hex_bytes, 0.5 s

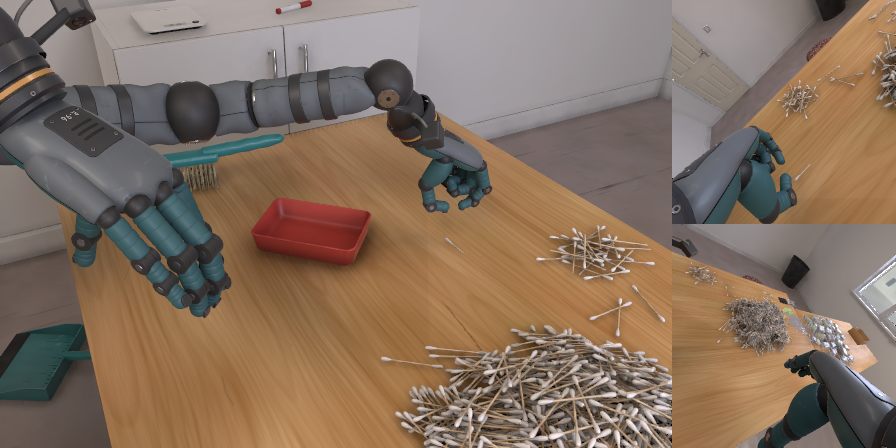R -148 280 365, 0 100 0, 95 0 -31, 96, tips 15 -12 123, 21 106 124, 4 106 125, -13 107 122, -28 104 102. L 164 462 728, -2 100 -1, -96 -2 -28, 6, tips 17 -32 106, 18 -61 107, 6 -43 74, -10 -40 66, -21 -39 59. Camera 524, -1 55 83, 100 1 0

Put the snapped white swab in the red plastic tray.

7FF7FC7FE80080080000080080080080080080080080080080080080080080080080A7B08928067FB755EF3800800800800800800800800800800800800800800800
